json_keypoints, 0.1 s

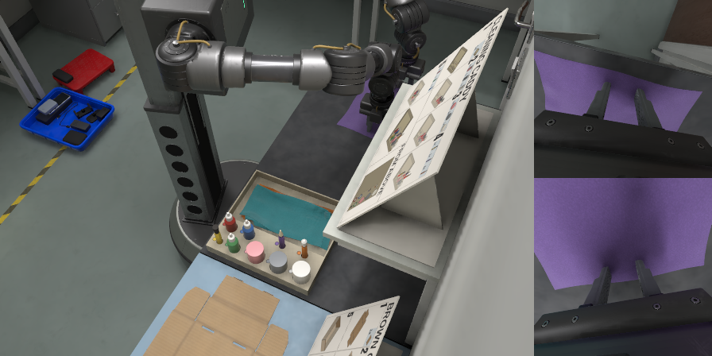R 541 -24 17, 0 0 -100, 96 -28 0, 40. L 601 167 16, 0 0 -100, 96 -29 0, 39. Base. Camera 526 -1145 1253, -18 58 -80, 98 20 -8
{"right": {"points": [540.6, -24.6, 136.7, 511.9, -15.9, 16.6, 569.6, -32.8, 16.7]}, "left": {"points": [601.1, 167.2, 136.3, 629.1, 158.7, 16.3, 572.8, 175.5, 16.3]}, "base": [0.0, 0.0, 0.000]}

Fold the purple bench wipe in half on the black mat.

{"right": {"points": [540.0, -24.5, 132.5, 511.1, -15.7, 12.5, 568.8, -32.8, 12.4]}, "left": {"points": [601.1, 167.3, 132.1, 629.3, 158.8, 12.1, 573.0, 175.6, 12.1]}}
